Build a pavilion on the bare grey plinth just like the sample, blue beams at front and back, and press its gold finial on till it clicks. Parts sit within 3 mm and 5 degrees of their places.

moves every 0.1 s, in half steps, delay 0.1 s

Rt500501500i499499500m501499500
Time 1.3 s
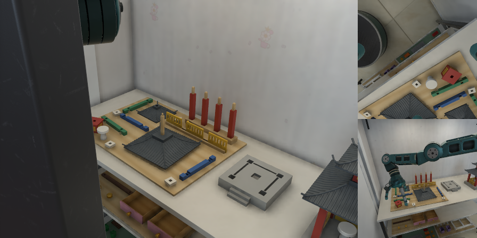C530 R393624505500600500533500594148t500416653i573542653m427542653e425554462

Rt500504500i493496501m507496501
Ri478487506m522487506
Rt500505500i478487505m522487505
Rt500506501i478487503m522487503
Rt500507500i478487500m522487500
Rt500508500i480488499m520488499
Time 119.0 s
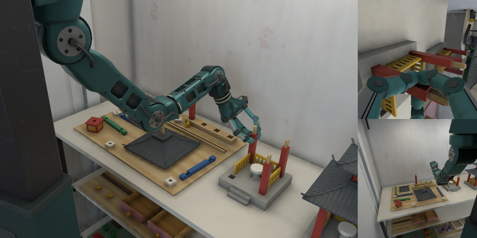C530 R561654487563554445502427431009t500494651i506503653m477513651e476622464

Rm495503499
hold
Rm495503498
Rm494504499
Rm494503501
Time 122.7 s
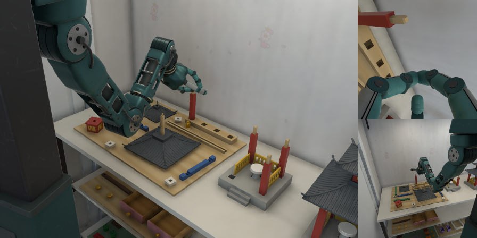C530 R514635542572556542567428481016t500494651i505503652m468518652e457628468

R456504552500464500500
R460512545502468501500
R474524529502478501500
R488530514500490500500
R496522503
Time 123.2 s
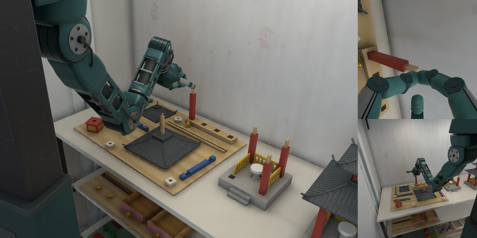C530 R504638553559556559569428499016t500494651i505503652m468518652e456628470

hold
hold
R500498500
R501500503
R512508513500498500500
R522518522
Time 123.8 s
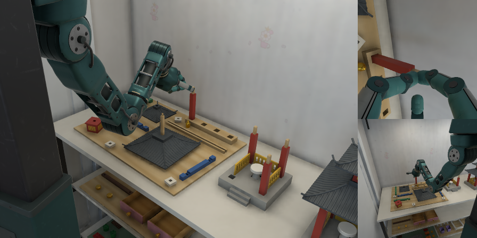C530 R504640554558556559569428500016t500494651i505503652m468518652e456629469

R528524530
R526526529
R517530520
R505532507
R500534500
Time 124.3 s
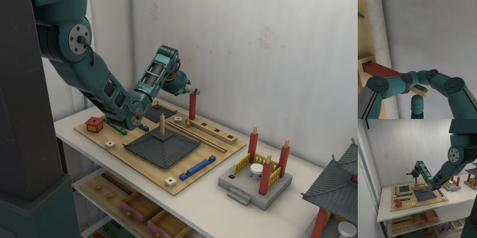C530 R510648560557556560570428501016t500494651i505503652m468518652e459626472

R499534497
R502524496
R504512496
R504504496
hold
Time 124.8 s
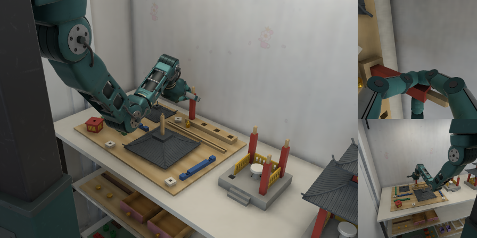C530 R511654560557556560569428501016t500494651i505503652m468518652e458627470

hold
hold
Rt500501501i499499500m503498501
Rt500500501i499500500
Ri499500500m504498500
Rm505497500
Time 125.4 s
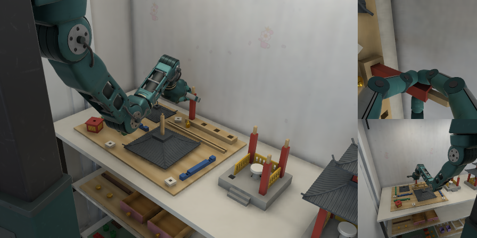C530 R511654559557556560569428501016t500493653i507504654m471517653e458627470

Rm505497500
Rm504497500
Rm505497500
Rt500504497i493496496m505497498
Rt500511494i484491490m514492494
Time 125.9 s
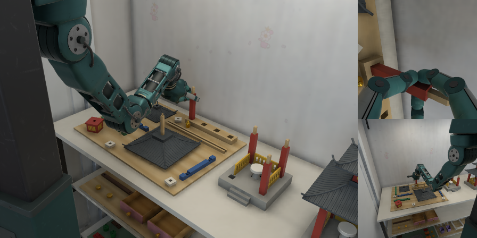C530 R511654559557556560569428501013t500493653i507504654m475514653e458627470

Rt500518489i477487482m521488488
R500498500t500519489i476486481m522487488
R500492500e502492501
R500482500i476486482e502482501
R500472500e502470501
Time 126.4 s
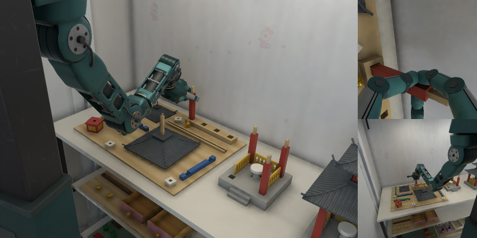C530 R511653559557556560570428501009t500494652i506503653m477513651e458626470

R500462500e502462501
R500452500e502456501
R500446500e503454504
R500448500e502456501
R500456500e502458501
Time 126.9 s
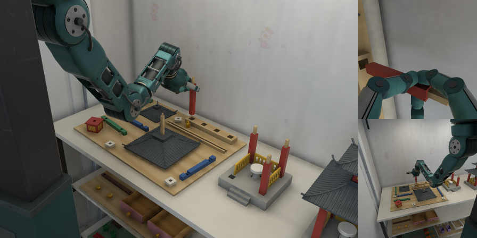C530 R511641560557556560569428501009t500494652i506503653m477513651e458614470

R500462500e500460500
R500462500e500460500
R498458499e500460500
R498460499e500460500
R500462500e500460500
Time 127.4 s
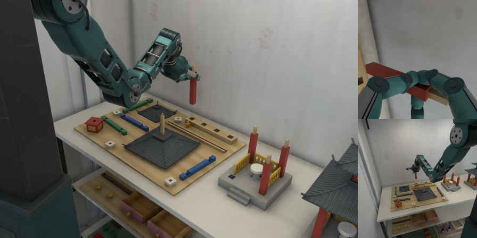C530 R511630560557556560570428501009t500494652i506503653m477513651e458605470

R500460500e502458501
R500458500e500458500
R500458500e500458500
R500460500e500458500
R501458498e502458501
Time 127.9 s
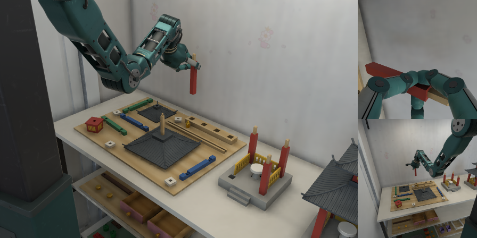C530 R511619560557556560570428501009t500494652i506503653m477513651e458594470

R501460498e500458500
R500464500e501458498
R500472500e499462497
R500484500e499478497
hold
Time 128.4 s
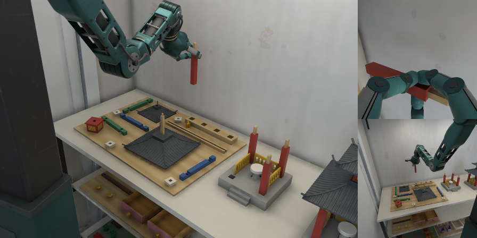C530 R511609559557556560570428501009t500494652i506503653m477513651e458582470

hold
hold
hold
hold
R504484479
R511472456
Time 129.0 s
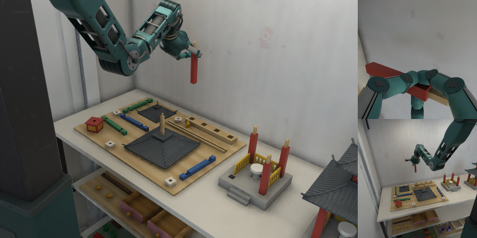C530 R511609559557556560570428501009t500494652i506503653m477513651e458583469

R521478428
R525492405
R530502392
R530506392
R530508392499500502500
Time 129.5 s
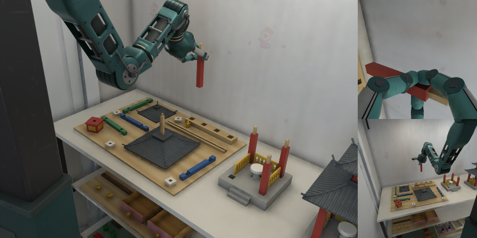C530 R517605536557556560570428501009t500494652i506503653m477513651e457589454

R530508392
R529508394500500500500
R529508394
R530510392
R530514392
